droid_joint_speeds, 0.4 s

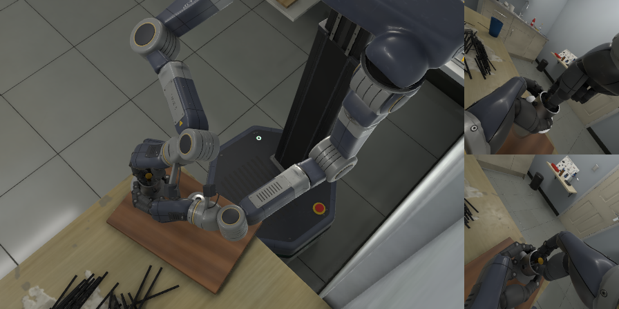R joints -1 60 -77 74 24 -112 116, 505 -22 158, 0 -1 -100, 60 -80 1, 9, tips 15 34 124, 24 56 126, 6 59 125, -10 43 56, -22 41 51. L joints -1 11 -2 73 77 -56 -9, 505 -17 131, -12 -94 -31, -99 13 0, 50, tips 15 -14 124, 24 -79 126, 6 -79 125, -10 -43 56, -22 -42 51. Torso joints 622. Base. Camera 758 473 1363, -34 -31 -89, -79 60 9

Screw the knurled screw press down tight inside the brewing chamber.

[0.52, 0.07, -0.37, 0.62, 0.00, 0.59, -0.86, 0.78, 0.001, -0.015, 0.001, 0.000, 0.024, 0.001, 0.000, 0.012, 0.000, 0.000, -0.004, 0.010, -0.001, -0.002, 0.006, 0.00, 0.00, 0.00, 0.00, 0.00, 0.00, 0.00, 0.63, 0.004, 0.000, -0.002, 0.000, 0.000, 0.000, 0.000, 0.000, 0.000, 0.000, 0.000, 0.000, 0.000, 0.000, 0.000, 0.001, 0.000, 0.000, 0.000]
